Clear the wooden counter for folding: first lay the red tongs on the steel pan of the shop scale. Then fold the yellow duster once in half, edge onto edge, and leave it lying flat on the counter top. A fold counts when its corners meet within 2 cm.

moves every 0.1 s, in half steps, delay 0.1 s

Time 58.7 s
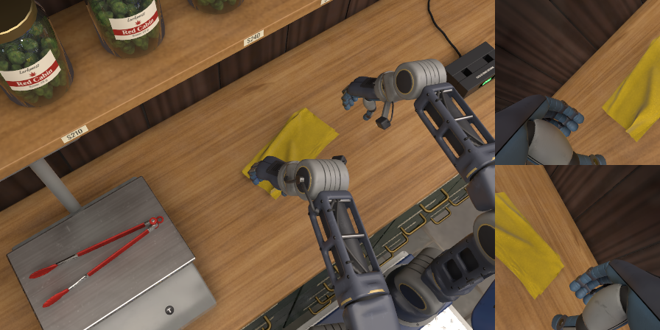C563 R564741407508600497426508567035t513516605i517563606m503563606r489563602e612696318 L515740361500600499574499433046t513490604i518432605m503432606r490431602e552697263

done
